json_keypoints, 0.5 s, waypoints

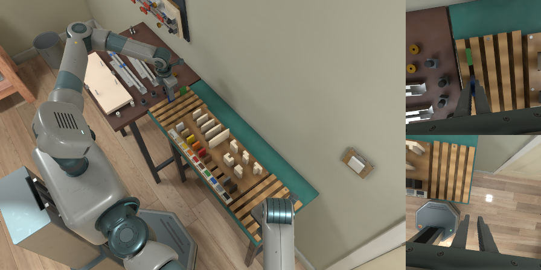R 407 -432 168, 0 0 -100, -1 -100 0, 21. L 542 374 21, 0 0 -100, 0 -100 0, 9. Base. Camera 144 -550 1200, 28 46 -84, 80 -60 -6
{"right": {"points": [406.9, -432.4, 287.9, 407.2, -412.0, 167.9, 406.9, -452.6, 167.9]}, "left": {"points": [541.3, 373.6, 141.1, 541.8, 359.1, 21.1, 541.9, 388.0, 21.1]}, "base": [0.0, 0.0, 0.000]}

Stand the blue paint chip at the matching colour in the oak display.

{"right": {"points": [407.5, -432.2, 287.9, 407.4, -411.8, 167.9, 406.9, -452.5, 167.8]}, "left": {"points": [542.1, 371.6, 164.3, 541.8, 361.3, 44.3, 541.9, 381.3, 44.2]}, "base": [0.7, 0.1, 0.000]}
